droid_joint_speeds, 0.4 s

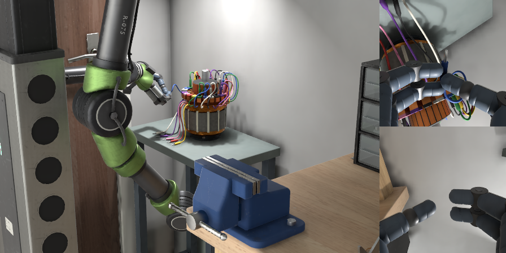R joints 4 -22 62 -141 -57 66, 390 -283 -1, 100 7 0, -7 100 1, 14, tips 0 -16 130, 12 15 131, -12 15 131. L joints 2 -31 116 -70 -24 -68, 457 262 126, 75 -8 -66, 48 76 45, 0, tips 0 7 129, 12 -8 131, -12 -4 130. Torso joints 665. Base. Camera -619 -1354 672, 55 77 -32, 81 -59 -1

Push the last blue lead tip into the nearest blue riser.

[0.00, 0.00, 0.00, 0.00, 0.00, 0.00, 0.89, 0.000, 0.000, 0.000, 0.000, 0.000, 0.000, 0.000, 0.000, 0.000, 0.17, -0.05, -0.05, -0.56, 0.28, 1.49, 1.00, 0.000, -0.003, -0.003, 0.000, 0.002, -0.002, 0.000, 0.003, -0.001, 0.000, 0.000, 0.000, 0.000]
